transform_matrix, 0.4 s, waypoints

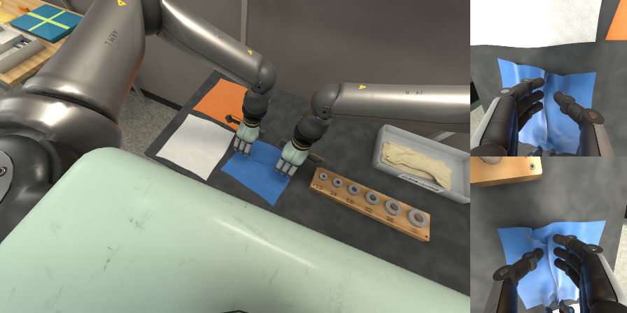R 419 -50 49, -16 3 -99, -97 16 16, 15, tips 0 -17 145, 23 16 147, 0 16 146, -23 15 146. L 441 119 49, -15 3 -99, 97 -17 -15, 15, tips 0 17 145, 23 -16 147, 0 -15 147, -23 -16 147. Base. Camera 114 24 656, 41 17 -90, 39 -92 0
right matrix: -0.161 -0.974 -0.161 0.419 -0.987 0.158 0.027 -0.050 0.000 0.163 -0.987 0.049; gripper: 0.015; thumb: 0.000 -0.017 0.145; index: 0.023 0.016 0.147; middle: 0.000 0.016 0.146; ring: -0.023 0.015 0.146
left matrix: 0.168 0.975 -0.145 0.441 0.986 -0.166 0.029 0.119 0.004 -0.148 -0.989 0.049; gripper: 0.015; thumb: 0.000 0.017 0.145; index: 0.023 -0.016 0.147; middle: 0.000 -0.015 0.147; ring: -0.023 -0.016 0.147
base: 0.000 0.000 0.000

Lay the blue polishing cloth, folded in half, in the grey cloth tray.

right matrix: -0.159 -0.971 -0.177 0.420 -0.987 0.156 0.032 -0.050 -0.003 0.179 -0.984 0.051
left matrix: 0.168 0.972 -0.166 0.444 0.986 -0.164 0.036 0.119 0.008 -0.170 -0.985 0.052; middle: 0.000 -0.015 0.146
